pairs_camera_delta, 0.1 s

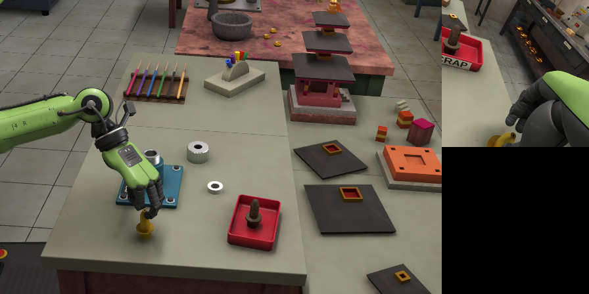R -151 119 1049, 0 85 52, 75 35 -56, 22, tips 15 27 125, 24 64 126, 6 64 126, -10 40 66. Base. Camera 749, 6 -84 -54

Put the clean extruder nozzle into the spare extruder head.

position x=-1 y=+13 z=+7 rotation rx=+1.2 ry=+1.1 rz=+4.0 grip=-10 thumb thumb_x=+0 thumb_y=+6 thumb_z=+0 index index_x=+0 index_y=-6 index_z=+0 middle middle_x=+0 middle_y=-6 middle_z=+0 ring ring_x=+0 ring_y=+0 ring_z=-1 | base forward=+0 left=+0 turn_left=+0.0
